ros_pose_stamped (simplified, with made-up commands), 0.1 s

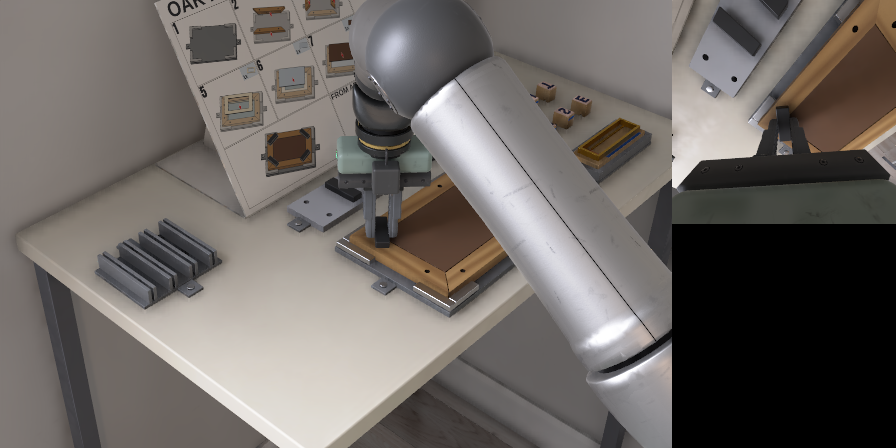R 580 -223 890, -1 1 -100, -70 -72 0, 17. Camera -93 570 1665, 55 -58 -60, -72 -69 0
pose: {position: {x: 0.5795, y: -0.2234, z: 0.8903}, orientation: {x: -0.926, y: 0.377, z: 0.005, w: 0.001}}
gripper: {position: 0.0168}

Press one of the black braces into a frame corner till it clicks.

pose: {position: {x: 0.5795, y: -0.2234, z: 0.8793}, orientation: {x: -0.926, y: 0.376, z: 0.005, w: 0.001}}
gripper: {position: 0.0000}
